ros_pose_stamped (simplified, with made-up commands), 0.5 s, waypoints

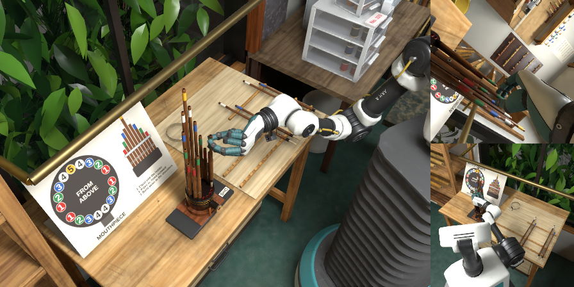R 578 -298 321, 89 -46 1, 46 89 -6, 4, tips 16 36 125, 24 56 125, 7 55 125, -10 43 56, -22 42 51. Base. Camera 881 335 1136, -29 -58 -76, -90 44 0
pose: {position: {x: 0.5781, y: -0.2980, z: 0.3206}, orientation: {x: 0.146, y: 0.687, z: -0.190, w: 0.686}}
gripper: {position: 0.0040}
thumb: {thumb_x: 0.0160, thumb_y: 0.0365, thumb_z: 0.1247}
index: {index_x: 0.0240, index_y: 0.0560, index_z: 0.1253}
middle: {middle_x: 0.0067, middle_y: 0.0549, middle_z: 0.1253}
ring: {ring_x: -0.0100, ring_y: 0.0431, ring_z: 0.0557}
little: {little_x: -0.0219, little_y: 0.0417, little_z: 0.0506}
base: {forward: 0.0000, left: 0.0000, turn_left: 0.000}

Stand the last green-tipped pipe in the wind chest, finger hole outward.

pose: {position: {x: 0.5783, y: -0.2982, z: 0.3154}, orientation: {x: 0.140, y: 0.688, z: -0.189, w: 0.686}}
gripper: {position: 0.0000}
thumb: {thumb_x: 0.0166, thumb_y: 0.0514, thumb_z: 0.1196}
index: {index_x: 0.0227, index_y: 0.0493, index_z: 0.1236}
middle: {middle_x: 0.0058, middle_y: 0.0467, middle_z: 0.1215}
ring: {ring_x: -0.0102, ring_y: 0.0434, ring_z: 0.0555}
little: {little_x: -0.0213, little_y: 0.0413, little_z: 0.0509}
